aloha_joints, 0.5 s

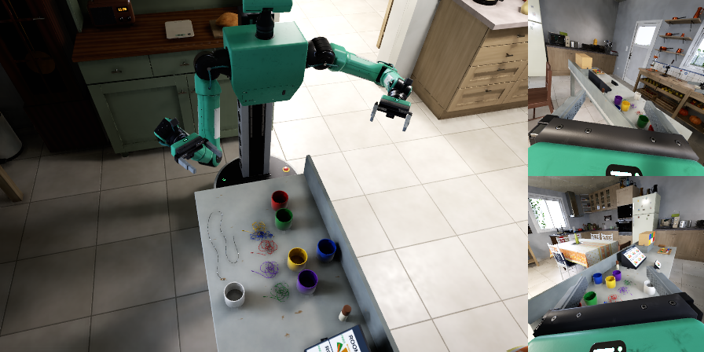R joints 21 5 35 130 66 -90 143, 545 -324 330, 82 57 -7, 58 -81 11, 110. L joints -9 65 24 127 -81 31 -18, 539 356 377, 79 -61 -7, -61 -79 3, 110. Torso joints 643. Camera 1403 -351 1228, -63 17 -76, 24 97 2
[-0.153, 1.131, 0.413, 2.214, -1.422, 0.543, -0.318, 1.00, 0.368, 0.086, 0.602, 2.265, 1.150, -1.562, 2.500, 1.00, 0.643]

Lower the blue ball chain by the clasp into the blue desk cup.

[-0.154, 1.130, 0.413, 2.213, -1.420, 0.545, -0.319, 1.00, 0.375, 0.106, 0.522, 2.240, 1.092, -1.587, 2.498, 0.82, 0.643]
